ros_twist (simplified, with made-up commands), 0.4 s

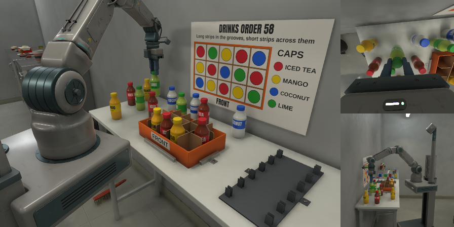R 668 143 196, 0 -1 -100, -33 -94 1, 28. Base. Camera -226 -519 434, 77 50 -39, 53 -85 -2

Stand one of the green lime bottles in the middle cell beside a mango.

twist: {linear: {x: -0.115, y: -0.145, z: 0.140}, angular: {x: 0.00, y: 0.00, z: 0.00}}
gripper: {position: 0.024}
cmd_vel: {linear: {x: 0.000, y: 0.000}, angular: {z: 0.000}}
